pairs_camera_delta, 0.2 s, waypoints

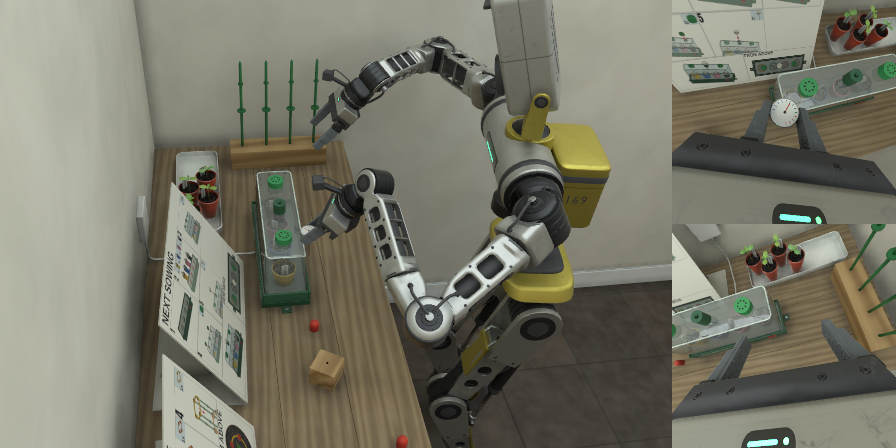R -48 -234 1767, -68 59 44, -9 -66 75, 99. L -55 19 1489, -63 46 62, 28 -62 74, 36. Base. Camera 1231, 5 -75 -65

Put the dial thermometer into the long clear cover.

R: position x=-1 y=+1 z=+0 rotation rx=-0.1 ry=-0.1 rz=-0.1 grip=-1 | L: position x=-19 y=-83 z=+59 rotation rx=-0.6 ry=+10.4 rz=+9.5 grip=-10 | base forward=+0 left=+0 turn_left=+0.0
